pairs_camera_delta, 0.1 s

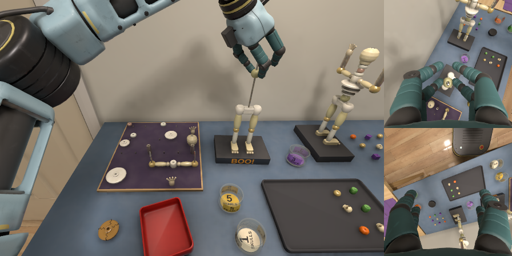R 375 5 163, 0 80 61, -94 -21 27, 112, tips 19 -66 131, 19 66 131, -19 66 131, -19 -66 131. L 155 -141 411, 53 49 69, 43 55 -72, 15, tips 19 15 131, 19 -16 131, -19 -16 131, -19 16 131. Base. Head 20 37. Camera 402, 0 -80 -61

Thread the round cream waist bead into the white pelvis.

R: position x=+0 y=+0 z=+0 rotation rx=+0.0 ry=+0.0 rz=-0.1 index index_x=+0 index_y=+0 index_z=+0 middle middle_x=+0 middle_y=+0 middle_z=+0 ring ring_x=+0 ring_y=+0 ring_z=+0 | L: position x=+0 y=+38 z=+29 rotation rx=-0.2 ry=+0.1 rz=+0.1 grip=+1 thumb thumb_x=+0 thumb_y=+0 thumb_z=+0 index index_x=+0 index_y=+0 index_z=+0 middle middle_x=+0 middle_y=+8 middle_z=-3 ring ring_x=+0 ring_y=-8 ring_z=-3 | base forward=+0 left=+0 turn_left=+0.0
